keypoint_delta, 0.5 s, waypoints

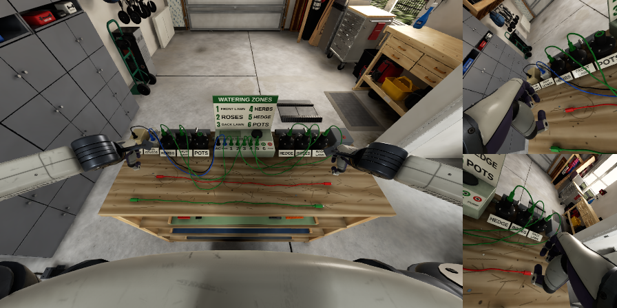R 384 495 314, 5 100 1, 33 -3 94, 10, tips 17 30 106, 18 65 107, 7 43 74, -10 40 66, -21 39 60. L -346 478 324, -6 100 1, 32 3 -95, 9, tips 18 -30 106, 18 -64 107, 7 -43 74, -9 -40 66, -21 -39 60. Base. Head 0 53. Camera 1518, 0 80 60, 100 0 0

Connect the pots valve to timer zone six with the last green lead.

R437590457620464481611463492t500500500i500500500m500500499r500500500l500500500 L511570437374458493387458487t500500500i500500500m500500500r500500500l499500500 B500500500
